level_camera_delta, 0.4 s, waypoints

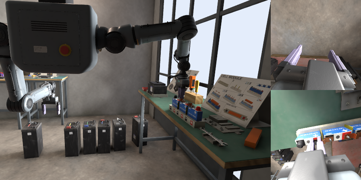R 318 240 1073, 0 100 0, 20 0 -98, 12. L -628 424 1188, 0 100 0, 100 0 6, 94. Base. Camera 1175, 1 19 98, 100 -3 0

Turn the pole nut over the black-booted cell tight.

R499493503500463500515 L500500500 B500500500
